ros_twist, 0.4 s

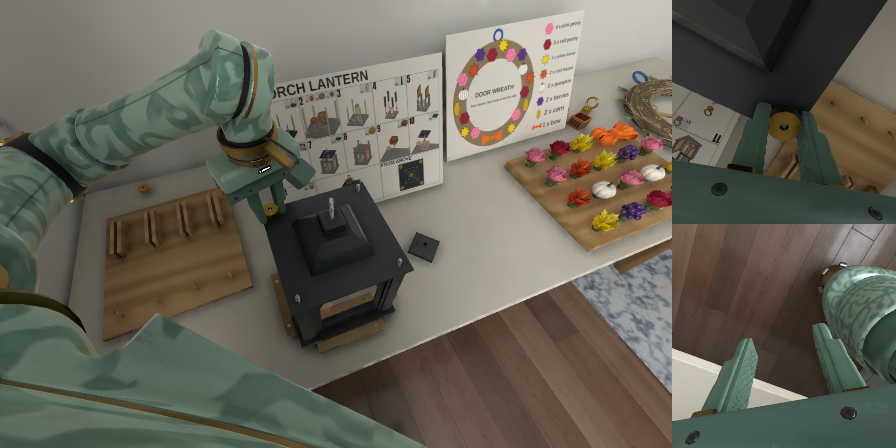R 301 -370 201, 0 0 -100, -99 12 0, 48. L 361 238 204, -1 0 -100, -88 48 1, 23. Base. Head 24 55. Camera 144 29 573, 52 23 -82, 40 -92 0

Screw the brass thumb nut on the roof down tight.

right_twist: {linear: {x: 0.000, y: 0.000, z: 0.000}, angular: {x: 0.00, y: 0.00, z: 0.00}}
right_gripper: {position: 0.048}
left_twist: {linear: {x: 0.001, y: 0.001, z: -0.001}, angular: {x: 0.00, y: 0.00, z: -0.13}}
left_gripper: {position: 0.036}
cmd_vel: {linear: {x: 0.000, y: 0.000}, angular: {z: 0.000}}
head: {pan: 0.00, tilt: 0.00}
